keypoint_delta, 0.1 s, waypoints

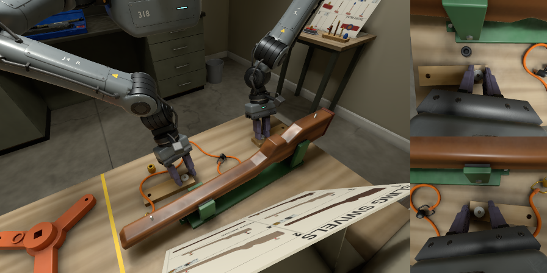R -85 487 347, 28 91 -30, -74 0 -67, 43. L 187 487 519, 13 91 -38, -94 0 -33, 23. Camera 528, -3 68 73, 100 5 0

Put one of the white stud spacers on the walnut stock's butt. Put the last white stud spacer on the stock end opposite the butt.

R500500501468500469532500527 L499499499523500509478500493
